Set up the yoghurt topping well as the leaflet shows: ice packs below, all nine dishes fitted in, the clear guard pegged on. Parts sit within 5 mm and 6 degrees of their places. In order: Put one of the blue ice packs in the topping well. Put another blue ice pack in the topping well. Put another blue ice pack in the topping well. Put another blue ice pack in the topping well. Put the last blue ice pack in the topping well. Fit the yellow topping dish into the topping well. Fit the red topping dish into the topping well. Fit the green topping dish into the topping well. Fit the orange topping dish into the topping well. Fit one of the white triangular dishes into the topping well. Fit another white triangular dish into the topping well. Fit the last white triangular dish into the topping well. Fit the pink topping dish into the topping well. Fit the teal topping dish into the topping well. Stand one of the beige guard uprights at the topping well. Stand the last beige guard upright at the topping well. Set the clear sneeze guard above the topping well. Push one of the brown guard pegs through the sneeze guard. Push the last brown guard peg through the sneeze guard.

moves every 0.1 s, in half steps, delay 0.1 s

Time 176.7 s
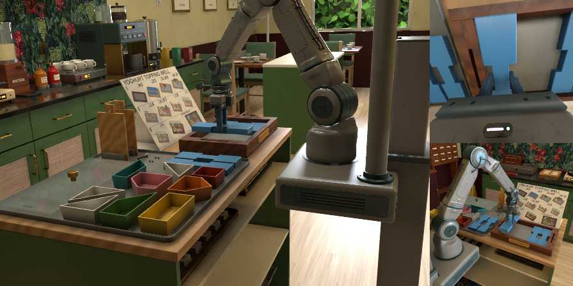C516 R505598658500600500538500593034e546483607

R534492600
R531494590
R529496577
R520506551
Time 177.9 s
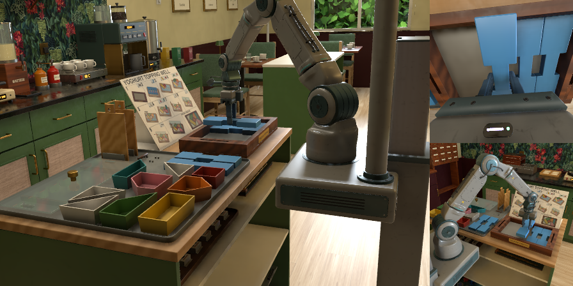C516 R513601681499600500538500593034e546490619

R499530498
R500534500
R500534500
R501530502
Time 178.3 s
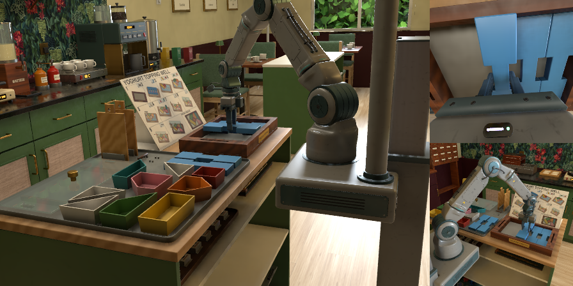C516 R513608681500600500538500593034e544493622

R501526502
R501518502
R500510500
hold
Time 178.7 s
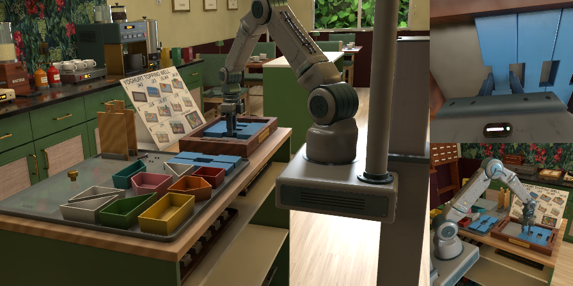C516 R513613682500600500538500593034e543495624

hold
R500502500500500500510
R502502499500500500507
hold
hold
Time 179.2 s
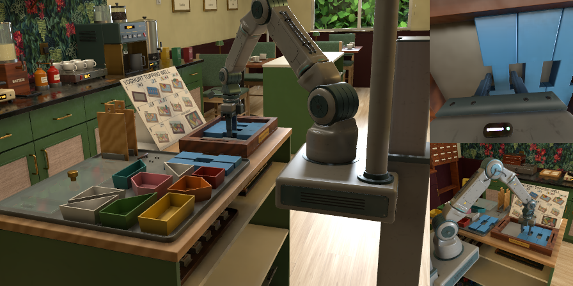C516 R513613682500600500538500593041e543496624

R500488500
R498468501
R493454483
R484454452
